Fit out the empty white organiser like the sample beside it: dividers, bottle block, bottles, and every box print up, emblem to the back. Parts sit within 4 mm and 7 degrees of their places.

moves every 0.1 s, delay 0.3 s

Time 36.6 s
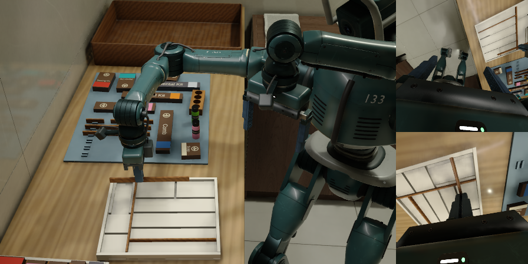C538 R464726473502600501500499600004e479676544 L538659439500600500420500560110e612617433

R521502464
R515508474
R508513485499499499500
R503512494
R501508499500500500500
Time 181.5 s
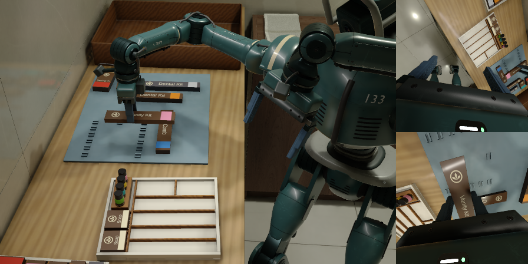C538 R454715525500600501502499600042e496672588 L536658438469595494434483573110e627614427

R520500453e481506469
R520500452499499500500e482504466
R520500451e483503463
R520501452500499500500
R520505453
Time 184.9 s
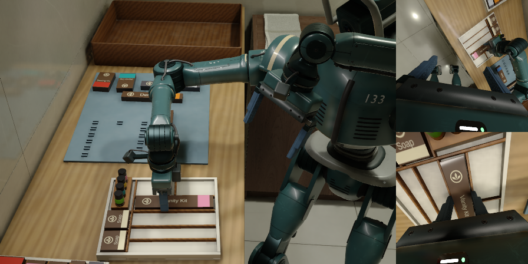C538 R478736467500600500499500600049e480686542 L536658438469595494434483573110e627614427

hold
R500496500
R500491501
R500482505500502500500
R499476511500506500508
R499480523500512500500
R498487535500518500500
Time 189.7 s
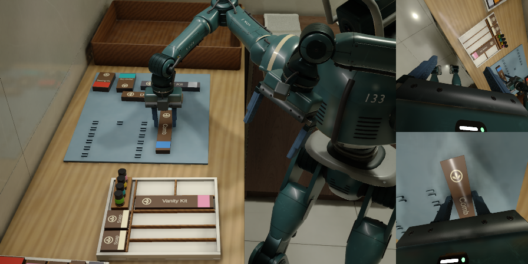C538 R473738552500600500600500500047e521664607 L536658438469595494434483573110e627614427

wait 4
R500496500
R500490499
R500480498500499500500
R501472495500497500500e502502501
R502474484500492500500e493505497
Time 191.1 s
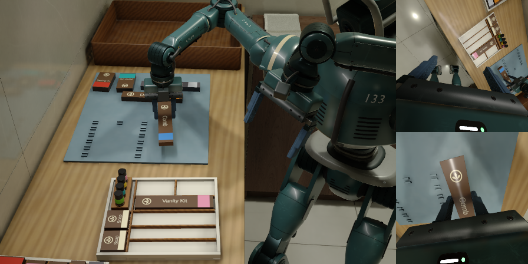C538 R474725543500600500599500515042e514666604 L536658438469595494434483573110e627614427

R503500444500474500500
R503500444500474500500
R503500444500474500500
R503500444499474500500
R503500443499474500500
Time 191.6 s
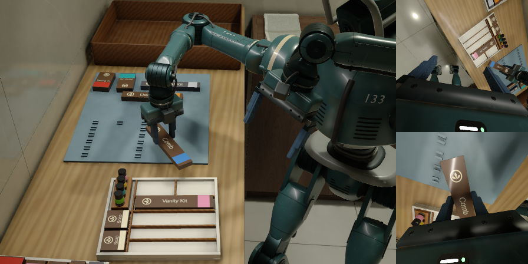C538 R475724512500600500580500561042e492675582 L536658438469595494434483573110e627614427

R503500443500474500500
R503500443499474501500
R503500444499474501500
R503501447500475500500e496500447
R503502452500478500500e500498454
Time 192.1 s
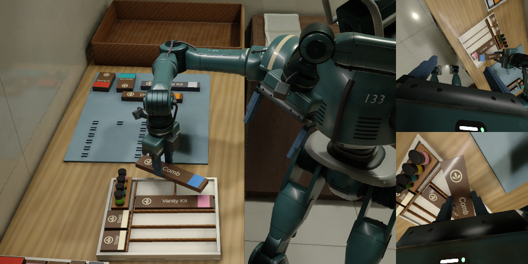C538 R477724480500600501540499592042e480682551 L536658438469595494434483573110e627614427

R502506464499484500500e503504467
R501512478499490500500e503507480
R500514491499495500500e501504493
R500510497e500502500
Re500502501
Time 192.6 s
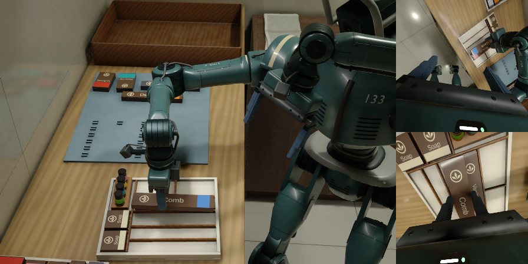C538 R478726455500600501501499600042e480684529 L536658438469595494434483573110e627614427

hold
hold
hold
hold
R500504500
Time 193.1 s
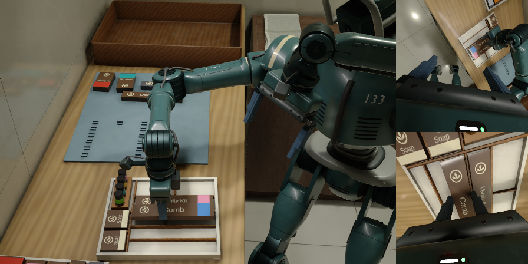C538 R478730454499600500499500600042e480685529 L536658438469595494434483573110e627614427

R500508500
R500508500
R500506500
R500505500
R500506500501500500500
R500505500505500500500
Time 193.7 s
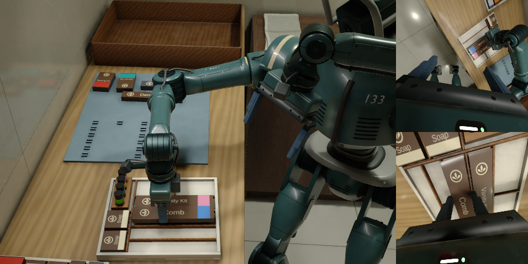C538 R478733454499600500499500600042e480686529 L536658438469595494434483573110e627614427

R500503500509500500500
R500501499507500501500
hold
hold
hold
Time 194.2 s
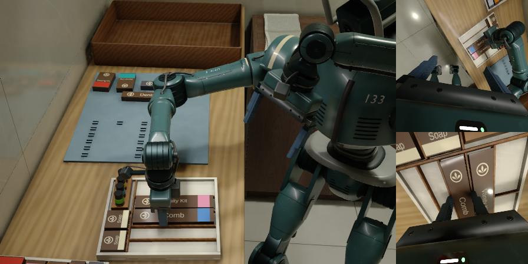C538 R478735454499600509499491600042e481686524 L536658438469595494434483573110e627614427

R500500500500500500507
hold
hold
hold
hold
hold
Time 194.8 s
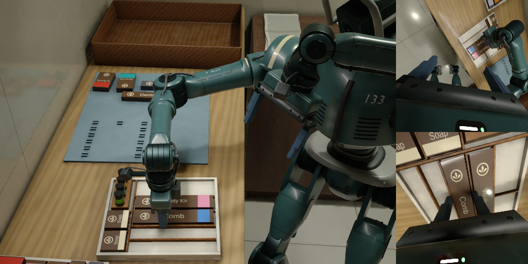C538 R478735454499600509499491600049e481686524 L536658438469595494434483573110e627614427

hold
hold
R500501500
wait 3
R500497500
R500492500
R500484501
R500477503
R498479510
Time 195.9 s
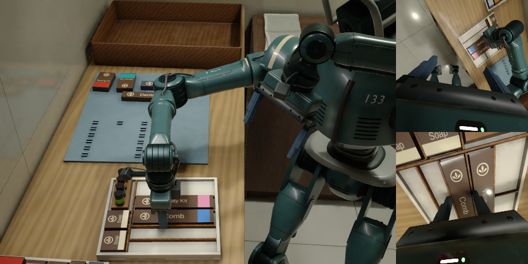C538 R478734454499600509499491600049e481686524 L536658438469595494434483573110e627614427

R496484519
R494492532500501499500
R492498542499501499500
R491500548
R491500549499501500500
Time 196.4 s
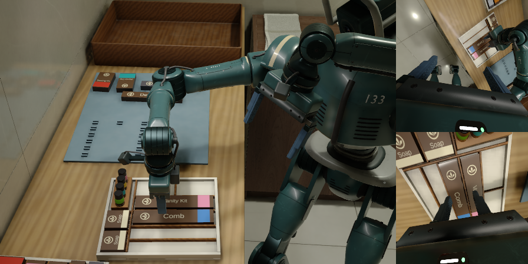C538 R476724462499600509499491600049e479682532 L536658438469595494434483573110e627614427

R492500550
R491500551
R491500550499501500500
R491500551
R491500551
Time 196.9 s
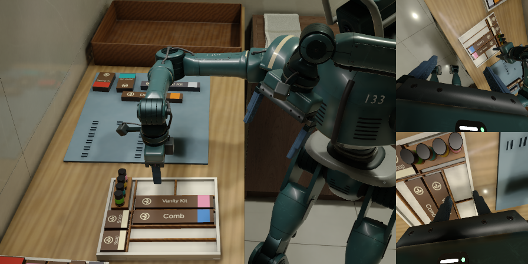C538 R472724487499600507501493600049e482680560 L536658438469595494434483573110e627614427

R491500550499501500500
R491500550
R491500551
R490500550499501500500
R490500550e530491530
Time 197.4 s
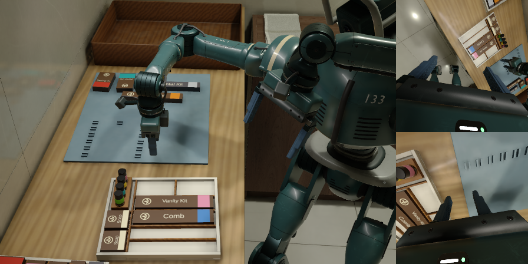C538 R467725515499600505502495600049e494674586 L536658438469595494434483573110e627614427

R491500551
R491500550499501500500
R491500550
R490500551500501500500
R491500549499501500500e521497512
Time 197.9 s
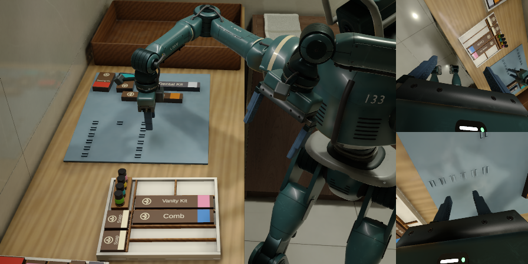C538 R462725544500600504503496600049e511668602 L536658438469595494434483573110e627614427

R491500550e520500511
R491500550499501500500
R491500549
R491500545
R493500539500501500500
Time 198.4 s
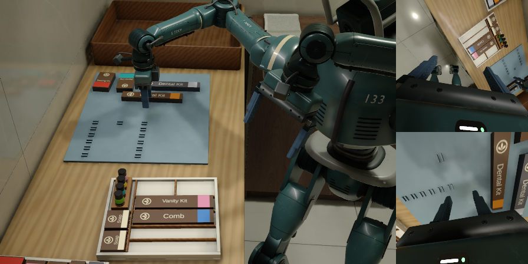C538 R457725572500600502505498600049e524666609 L536658438469595494434483573110e627614427

R495503526
R497505515
R499506507
R500507503
Re500506501
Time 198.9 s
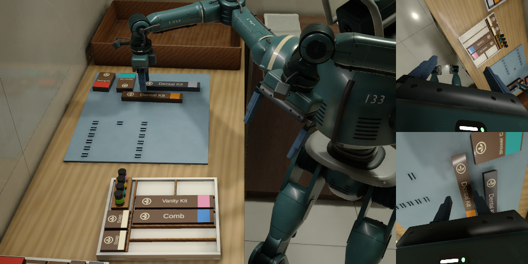C538 R454726593500600501507499600049e527665610 L536658438469595494434483573110e627614427

R499501499
hold
hold
hold
R500502500
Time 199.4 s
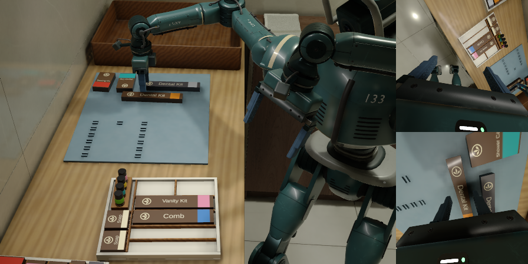C538 R453728594500600501507499600049e526667610 L536658438469595494434483573110e627614427

R500505500
R500510499
R499514499
R500517500
R500516500
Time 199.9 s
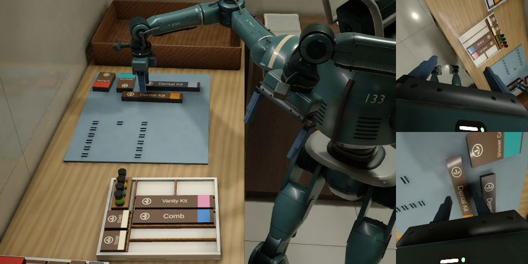C538 R453730594500600501507499600049e526667610 L536658438469595494434483573110e627614427

R500511500
R500506500
R500503500
R500501500
hold
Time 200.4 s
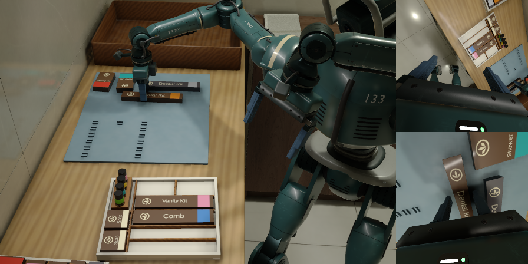C538 R453737593500600501506499600049e525668610 L536658438469595494434483573110e627614427

R500499500500500500497
R500500500500500500496
R500500500500500500497
hold
R500500500500500500497
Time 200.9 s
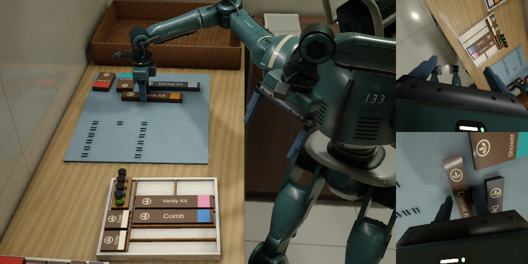C538 R453737593500600501506499600045e525668610 L536658438469595494434483573110e627614427

hold
R500500500500500500497
hold
R500500500500500500497
hold
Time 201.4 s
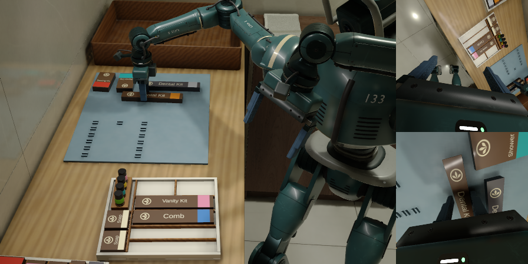C538 R453737593500600501506499600037e525668610 L536658438469595494434483573110e627614427

R500500500500500500497
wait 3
R500497500
R500493500
R501484500
R501474497
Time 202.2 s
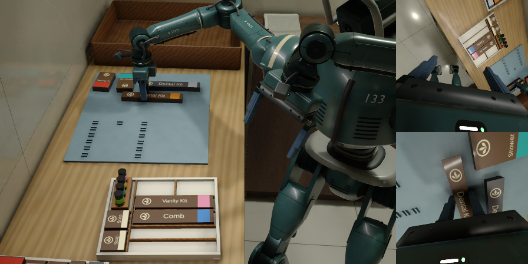C538 R453737593500600501506499600033e525668610 L536658438469595494434483573110e627614427

R502467490e504496501
R503463481500499500500e501498500
R505467469
R507474459
R508484452
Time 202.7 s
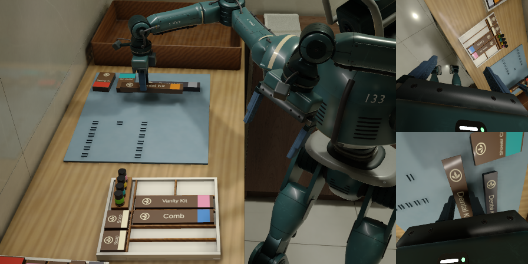C538 R454722589500600501506499600033e526665610 L536658438469595494434483573110e627614427

R508493450500499500500
R508498450
R508500450499499500500e479506489
R509501449e477508487
R508500450e474506483
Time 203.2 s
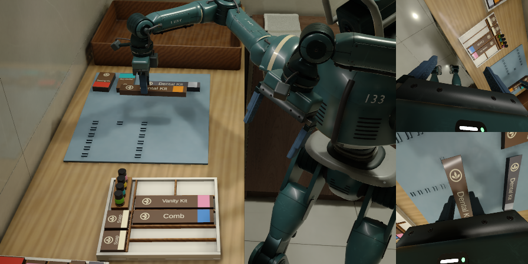C538 R458714563499600501505499600033e519664606 L536658438469595494434483573110e627614427

R508500450500499499500e472509481
R508500451
R509500450500499500500
R509500449
R508500450
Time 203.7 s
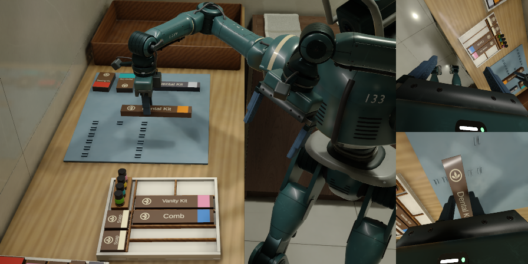C538 R463714535500600501504499600033e504669596 L536658438469595494434483573110e627614427

R508501450499499500500
R508500450
R508500449500499500500
R508500449
R508500450500499500500
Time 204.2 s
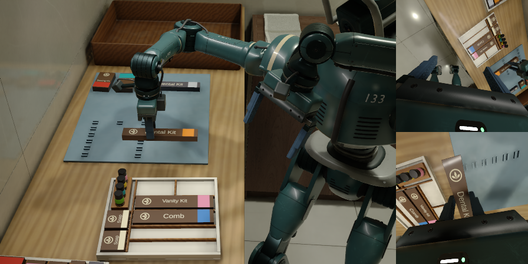C538 R467714506499600500502500600033e488676577 L536658438469595494434483573110e627614427

R508500450
R509500449499499500500
R509500450e494498452
R508501450e497492453
R508505449
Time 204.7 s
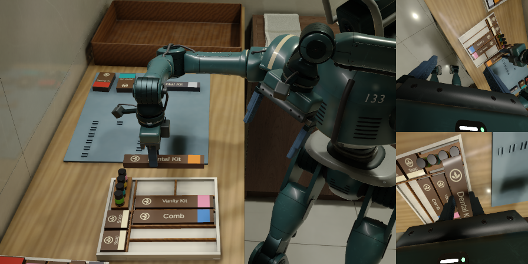C538 R472714478499600501501499600033e480681549 L536658438469595494434483573110e627614427

R508511450499499500500
R508520456
R507526462
R504527474500499501500
R502524485
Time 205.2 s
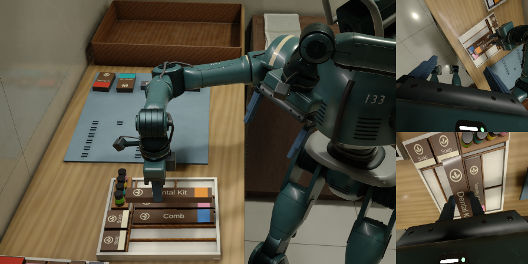C538 R476719451499600500500500600033e480681524 L536658438469595494434483573110e627614427

R501516494
R500508498
hold
R500501500
hold
